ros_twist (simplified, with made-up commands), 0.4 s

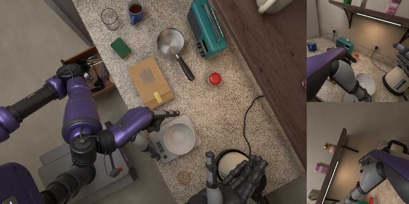R 899 -117 346, 63 76 17, 77 -59 -23, 168, tips 26 -18 216, 37 182 218, 7 183 219, -22 184 213, -49 181 180. L 730 58 194, 48 -59 -65, -78 -62 -1, 121, tips 26 19 216, 26 -181 218, 11 -77 130, -17 -70 115, -37 -68 104. Camera 725 160 1074, 2 5 -100, 89 -46 0

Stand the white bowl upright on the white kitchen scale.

finished: true
